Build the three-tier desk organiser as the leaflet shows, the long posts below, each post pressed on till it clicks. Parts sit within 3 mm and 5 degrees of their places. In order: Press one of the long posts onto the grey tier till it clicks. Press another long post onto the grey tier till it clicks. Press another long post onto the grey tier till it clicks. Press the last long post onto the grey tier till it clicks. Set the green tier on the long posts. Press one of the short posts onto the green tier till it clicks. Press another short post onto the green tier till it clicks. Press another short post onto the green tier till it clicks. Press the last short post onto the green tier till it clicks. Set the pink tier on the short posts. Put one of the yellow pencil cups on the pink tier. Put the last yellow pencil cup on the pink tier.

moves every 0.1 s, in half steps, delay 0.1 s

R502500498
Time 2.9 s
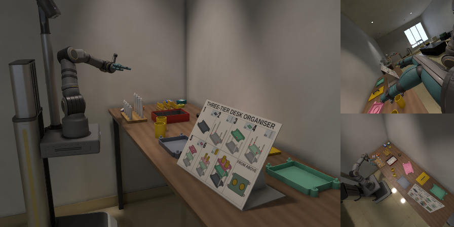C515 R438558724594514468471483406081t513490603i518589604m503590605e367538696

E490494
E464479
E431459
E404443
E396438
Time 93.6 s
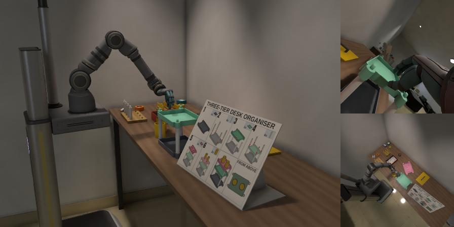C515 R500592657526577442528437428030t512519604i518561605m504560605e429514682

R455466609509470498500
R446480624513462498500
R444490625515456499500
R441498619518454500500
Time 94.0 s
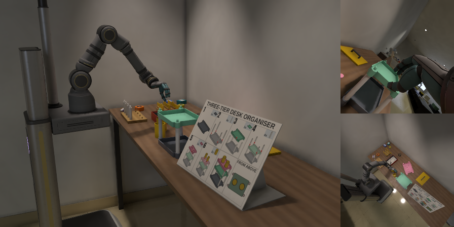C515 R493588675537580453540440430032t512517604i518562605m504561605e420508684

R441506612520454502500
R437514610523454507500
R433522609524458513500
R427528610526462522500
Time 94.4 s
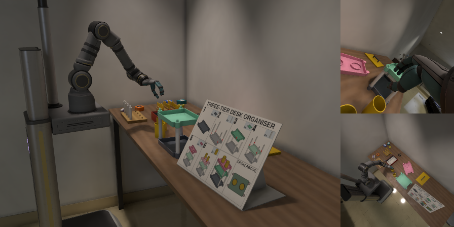C515 R483590693544585472558449436032t512517604i518562605m504561605e411504684

R426528605525466528500
R424526601522466533500
R426522595518466534500
R429518590513464535500
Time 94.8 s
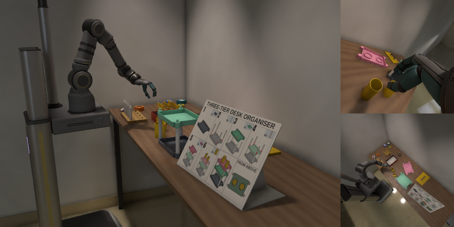C515 R471594710534594491576467444032t512517604i518562605m504561605e405502683

R430518584509462535500
R429520579505460534500
R425526581502458533500
R416532583500456531500
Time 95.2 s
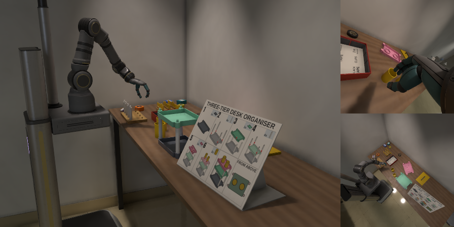C515 R459598724517599500591484461032t512517604i518562605m504561605e401501682

R411540586498458528500
R407546587497464524500
R420550574498472518500
R443550552498480512500
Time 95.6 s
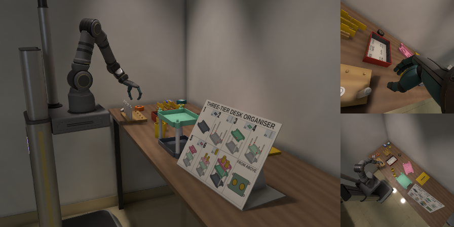C515 R444605737504600500598496481032t512517604i518562605m504561605e403502687

R465542530498488508500
hold
hold
hold
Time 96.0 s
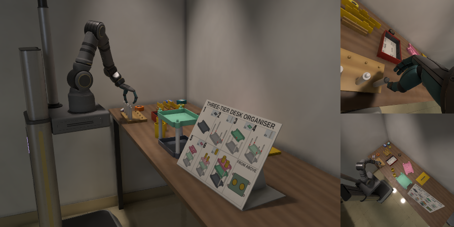C515 R440610741500600499599499486032t512517604i518562605m504561605e406504691

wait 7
R504498499
hold
hold
hold
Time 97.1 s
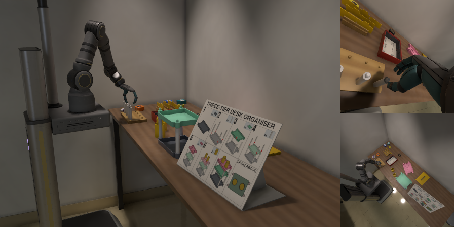C515 R440610741500600499599500486032t512517604i518562605m504561605e406504691

hold
R502524500502500500500
R502548502
R502576502
R502590502t500502500i500497500m500498500
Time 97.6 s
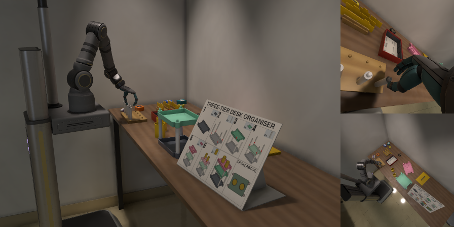C515 R440616742500600500599500486032t512517604i518562605m504561605e410507694

R502592500t501505500m500499500
R500584500t500502500m500498500
R500566498t500504500i500498500e535544538
R500548498t500499500i499500500e525534528
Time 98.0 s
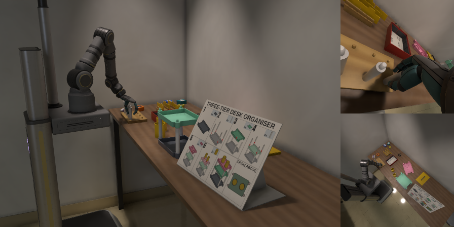C515 R440629742500600500599500486026t513520604i518559605m504560605e416515703

R500528498i500501500
R500514498i500501500
hold
Rt500503500i500497500m500497500
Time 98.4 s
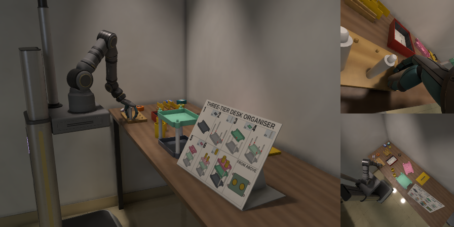C515 R440633742500600500599500486027t513520604i518559605m504559605e418517705

Rt500505500i500494500m500495500
hold
Rt500504500i500494500m500495500
Rt500504500i500494500m500495500
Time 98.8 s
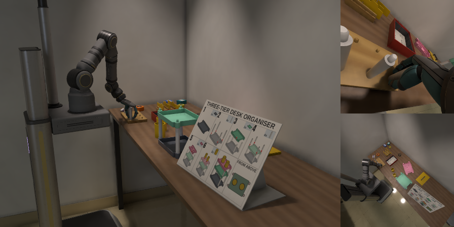C515 R440633742500600500599500486017t513524605i518553606m504554605e418517705

Rt500502500i500494500m500495500
Rt500499500i500494500m500495500
Ri500499500m500495500
Rt500506499i500497499m500500499
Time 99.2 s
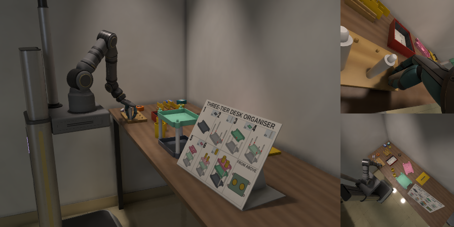C515 R440633742500600500599500486014t513523605i518549606m504549606e418517705

Rt501512497i500495498m500500499
Rt501514497i499494498
Rt501509498m500498499
Ri499494498
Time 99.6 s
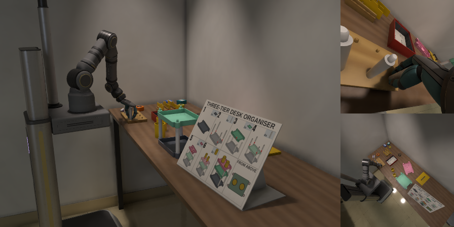C515 R440633742500600500599500486011t513526605i518549606m504550605e418517705

R502500498
Rt501509498
hold
Rt501509497
